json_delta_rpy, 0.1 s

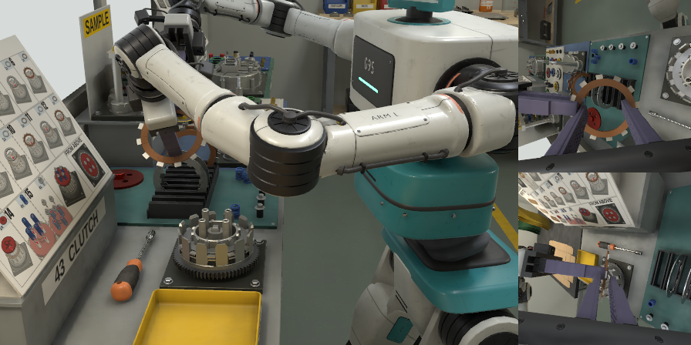R 469 -149 239, 14 69 -71, -14 -69 -71, 17. L 480 -104 202, -14 -69 -71, -11 72 -68, 65. Base. Camera 484 970 549, -14 -92 -37, -99 15 0

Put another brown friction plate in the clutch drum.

{"right": {"position": {"x": -1.5, "y": -8.7, "z": 6.3}, "rotation": {"roll": -0.7, "pitch": 0.1, "yaw": 0.0}}, "left": {"position": {"x": -0.4, "y": 0.3, "z": 0.0}, "rotation": {"roll": 0.2, "pitch": -0.2, "yaw": 0.0}, "grip": 0.53}}
